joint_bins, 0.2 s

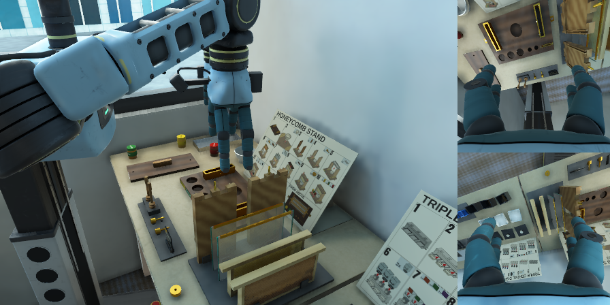R joints 158 73 -132 114 -64 105 127, 378 -339 466, 0 0 -100, 0 100 0, 112, tips 19 -66 131, 19 66 131, -19 66 131, -19 -66 131. L joints 102 26 -85 104 -77 97 -11, 411 38 390, 0 0 -100, 0 -100 0, 112, tips 19 66 131, 19 -66 131, -19 -66 131, -19 66 131. Torso joints 802. Base. Camera 285 -823 717, 16 86 -48, 98 -19 0

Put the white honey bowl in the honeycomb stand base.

129 128 129 130 129 129 130 255 128 128 128 128 128 128 128 128 128 128 128 128 128 130 128 130 128 128 129 255 128 128 128 128 128 128 128 128 128 128 128 128 128 154 113 124
